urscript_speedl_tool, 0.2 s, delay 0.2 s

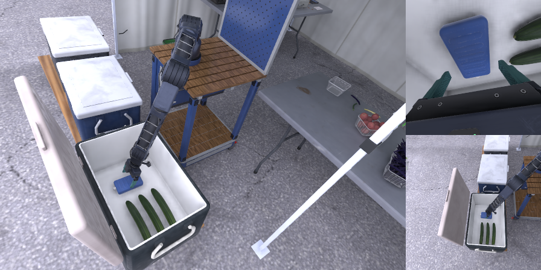R -209 1341 827, -29 94 -19, 54 0 -84, 110. Camera 1444, 13 72 68, 98 -18 0

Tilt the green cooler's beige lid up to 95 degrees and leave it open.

speedl(in_tool([-0.068, -0.002, -0.218, 0.00, 0.00, 0.00]), a=5)
rq_move(0)
